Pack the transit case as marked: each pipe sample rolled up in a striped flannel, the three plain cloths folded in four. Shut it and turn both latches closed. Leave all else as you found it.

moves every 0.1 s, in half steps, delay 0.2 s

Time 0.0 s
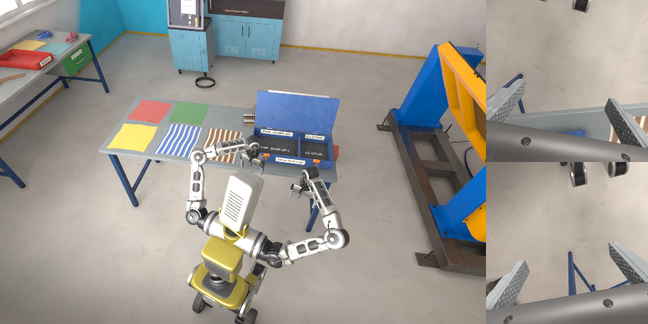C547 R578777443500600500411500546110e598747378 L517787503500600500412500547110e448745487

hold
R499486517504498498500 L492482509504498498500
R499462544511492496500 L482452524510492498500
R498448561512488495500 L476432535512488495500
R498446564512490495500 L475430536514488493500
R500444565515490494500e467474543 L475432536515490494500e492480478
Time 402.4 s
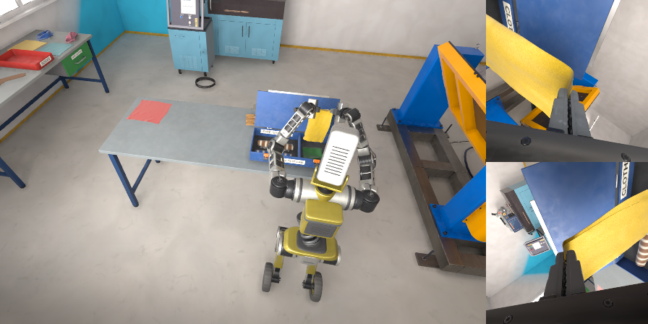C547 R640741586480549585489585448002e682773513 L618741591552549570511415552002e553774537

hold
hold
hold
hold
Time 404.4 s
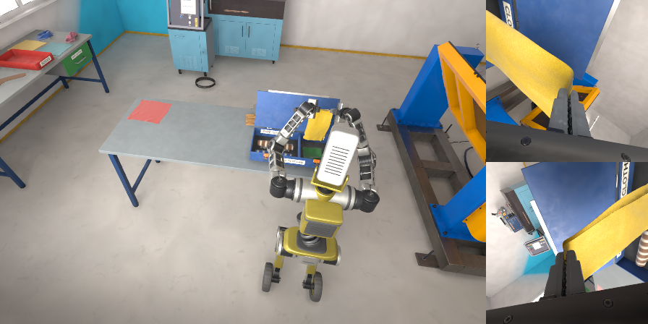C547 R640741586480549585489585448002e682773513 L618741591552549570511415552002e553774537

R501502498 L501502498
R506514490497500500500 L506514490497498500500
R514528480494500500500 L512528479496496502500
R517534477493498499500 L515532476495496503500
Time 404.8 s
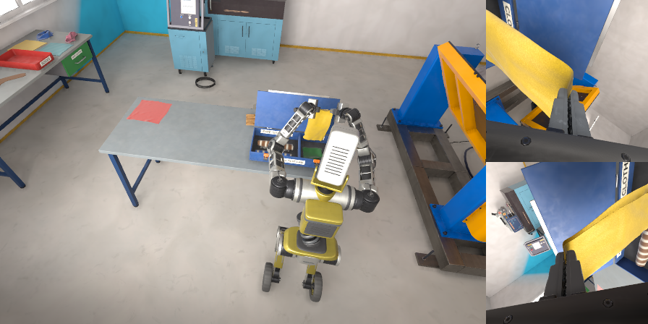C547 R640741586480549585489585448002e683774513 L618741591552549570511415552002e554775537

R515536479493498499500e527518489 L514532478493498502500e496512499
R511536483493500499500e533512486 L511536481493498502500e484508500
R510536485493500499500e526514488 L509536484493496502500e490508499
R508536488493498499500 L506536487493496502500
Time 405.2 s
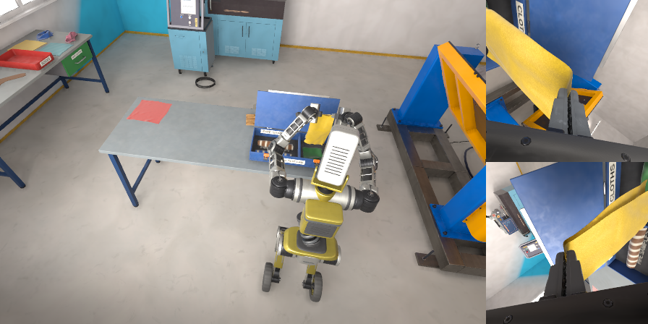C547 R643749581479553582489582444002e688779511 L621748586550553569511418556002e553778537

R506538492493498499500 L505536491493496502500
R504538495493500499500 L502538494493498502500
R501540498492502501500 L500538497493498502500
R500540500492502501500 L498540499492498504500
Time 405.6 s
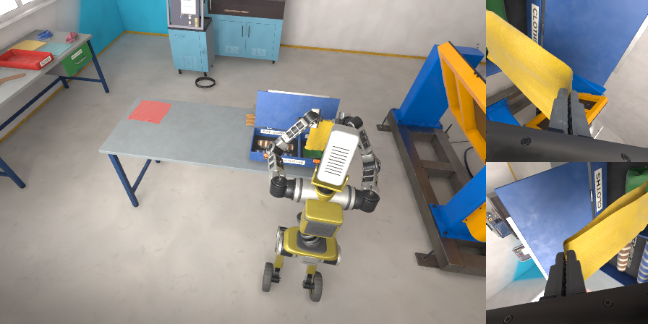C547 R645757579479557579490579440002e691783509 L623756583547557567510421560002e552782536

R500540500493502499500 L500540500493498505500
R500540500493502499500 L500540500495498503500
R500538503493500499500 L500538503493498502500
R502536510494500500500 L501538508
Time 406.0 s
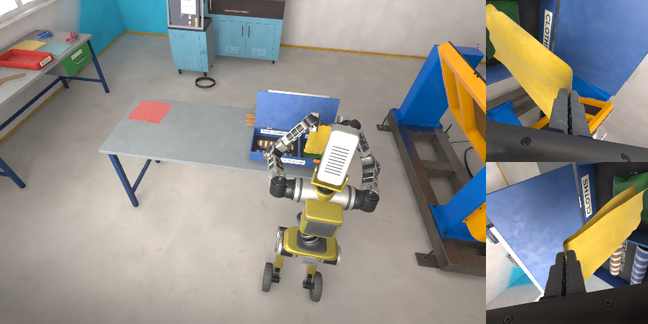C547 R645766579480562576489576436002e691788508 L623765583545562565512424564002e552786536

R504534517496500502500 L503534515494500500500
R505532522496500502500 L505532522
R505530525496500499500 L505530525497500500500
R505528525496500499500 L504530527496500502500
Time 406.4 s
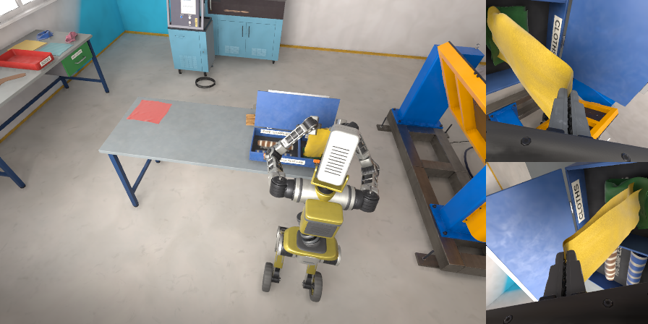C547 R645774582479565573488573433002e691791507 L623773585544565562512427568002e551790535

R505528525497502500500 L502530525
R505530525497502500500 L505528525497498500500
R504528527497500500500 L504528527496498502500
R505526528496500499500 L504528527
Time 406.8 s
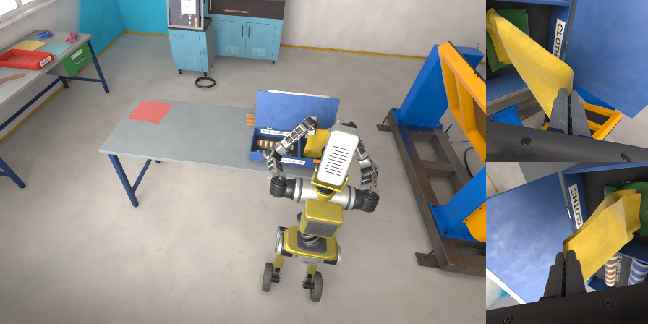C547 R646780587480567572488571431002e690793507 L624780591543567561512429569002e552792534

R505526528 L504526527497500500500
R505526525497502500500 L504526527497500500500
R506528526497502500500 L505526528496498502500
R505526528497500500500 L505526528
